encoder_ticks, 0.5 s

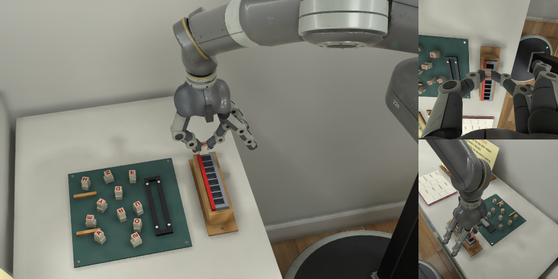R joints -18 59 -58 116 53 60 88, 468 -231 109, -3 0 -100, -100 9 3, 9, tips 0 -17 175, 30 99 175, 0 15 177, -30 99 175. Torso joints 860. Camera 749 579 1001, -24 -65 -72, -94 33 1
1846,2725,1387,3369,2649,2728,3047,9,0,-17,175,30,99,175,0,15,177,-30,99,175,860

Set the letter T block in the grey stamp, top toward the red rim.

1850,2733,1391,3375,2660,2727,3054,0,0,-8,171,30,99,175,0,-1,171,-30,99,175,860
